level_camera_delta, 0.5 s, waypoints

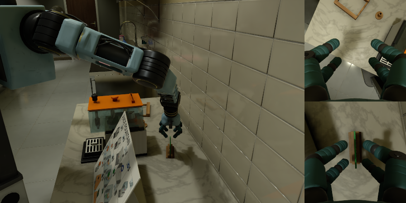R 80 549 961, 3 93 37, 100 1 -9, 24, tips 19 -20 131, 19 20 131, -19 20 131, -19 -20 131. L -377 220 1242, 37 89 27, 59 0 -81, 50, tips 18 33 131, 19 -33 131, -19 -33 131, -19 33 131. Base. Camera 1423, 0 38 93, 100 1 0

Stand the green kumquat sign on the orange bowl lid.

R502510500500499500499t500500500i500500499m500500499r500500500 L481492531501492499499t500500500i500500500m500500500 B500500500
